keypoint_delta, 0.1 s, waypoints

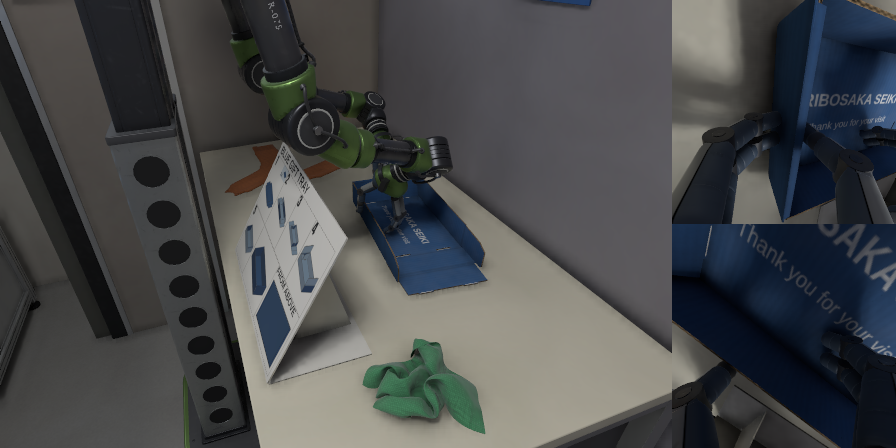R 79 589 964, -31 94 9, 77 31 -55, 75, tips 0 -47 146, 12 46 147, -12 45 147. L 121 583 1134, 10 93 -36, 21 -37 -91, 15, tips 0 21 148, 12 -10 146, -12 -11 146. Base. Camera 625, -2 53 85, 100 4 0

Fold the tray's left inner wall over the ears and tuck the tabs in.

R501505500492495503500501498t500500499i500511501m500500500 L506501487494506507490506529t500507499i500493500m500493500 B500499500
